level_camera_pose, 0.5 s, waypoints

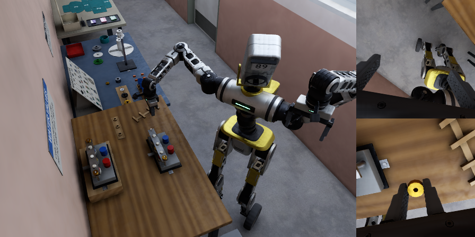R -183 1113 1201, 0 100 0, -38 0 92, 25. L 424 716 668, 0 100 0, -80 0 59, 110. Base. Camera 2097, -2 70 72, 100 3 0
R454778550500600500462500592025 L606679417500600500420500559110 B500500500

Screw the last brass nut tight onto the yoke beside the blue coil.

R455770521500600500423500564016
